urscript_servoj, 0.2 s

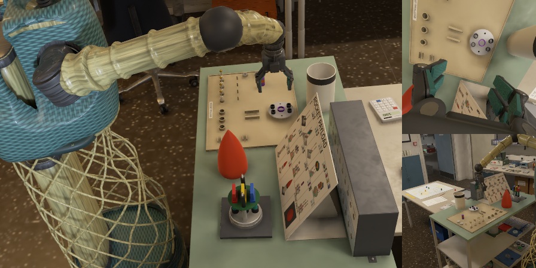R joints 111 20 49 96 -70 -58 -17, 759 -29 215, -1 -1 -100, 98 -17 -1, 96. Torso joints 797. Base. Camera 419 -1478 1349, 2 74 -67, 98 -14 -13
servoj([1.9333, 0.3495, 0.8620, 1.6723, -1.2255, -1.0079, -0.3023])
rq_move(37)
set_torso([0.797])
set_base([0.000, 0.000, 0.0000])

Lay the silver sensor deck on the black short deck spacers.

servoj([1.8825, 0.2619, 0.8888, 1.5633, -1.2088, -1.0129, -0.3057])
set_base([0.000, 0.000, 0.0002])
